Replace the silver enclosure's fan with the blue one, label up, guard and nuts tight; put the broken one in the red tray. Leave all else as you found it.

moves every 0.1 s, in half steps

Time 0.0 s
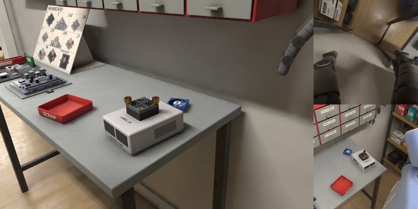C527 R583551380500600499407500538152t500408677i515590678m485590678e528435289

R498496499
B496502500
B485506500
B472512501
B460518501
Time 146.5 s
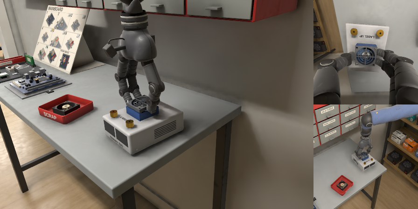C527 R482575402501600500436501577055t500461678i515538679m485538678e482451299

Rt500502498i500498499m500498499
Rt500504497i500497498m500497499
Rt500505497i500496498m500496499
R498498499t500508497i500494498m500494499
Rt500509498i500492498m500492499
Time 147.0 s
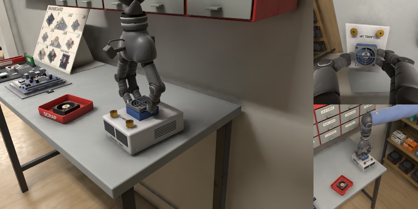C527 R482576402501600500436501577056t500460675i515539678m485538678e482451299

Rt500511500i500491498m500491499
hold
R497498500
Rt500502500i500498500m500498500
Rt500503500i500496501m500497501
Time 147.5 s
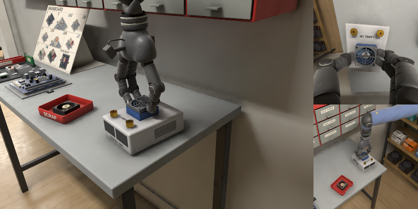C527 R482575402501600500436501577056t500460677i515539678m485538678e482451299

R497500500t500505499i500495501m500495500
R496500499t500508499i500492501m500493500
Rt500510498i500491499m500492499
R497500497t500512498i500490498m500491498
hold
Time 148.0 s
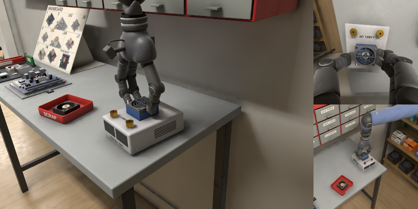C527 R482576402501600500436500577055t500460677i515537679m485537679e482451299

R500496497
hold
Rt500503500i500499499m500499500
R500498500t500504499i500498498m500497499
R499498502t500506499m500496498
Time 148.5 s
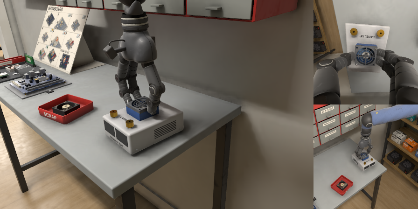C527 R482576402501600500436500577057t500460677i515539678m485539679e482452298

Rt500508498i500496498m500494498
Rt500509498i500493499m500492498
R496496499t500511497i500492499m500491498
hold
hold
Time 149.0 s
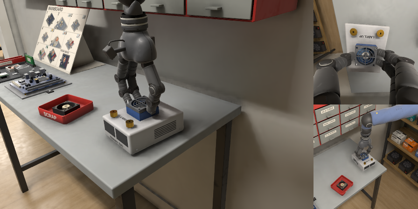C527 R482576402501600500436500577055t500461676i515538678m485538678e482451299

R498498499
hold
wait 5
Rt500501500i500499500m500499500
Rt500499500i500499500m500499500
Rt500499500i500501500m500501500
